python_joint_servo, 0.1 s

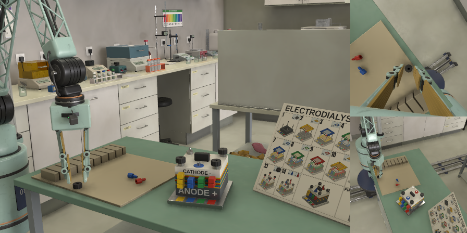R joints 30 22 133 0 25 40, 481 -261 905, 0 0 -100, -94 -33 0, 37. Torso joints 36. Base. Camera 1005 -1465 1397, -15 96 -23, 99 15 -3
arm.servo_j([0.525, 0.380, 2.328, 0.002, 0.434, 0.705])
arm.gripper.move(0.037)
torso.move(0.036)
base.move(0.000, 0.000, 0.000)

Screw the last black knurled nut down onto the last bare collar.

arm.servo_j([0.524, 0.406, 2.342, 0.001, 0.392, 0.707])
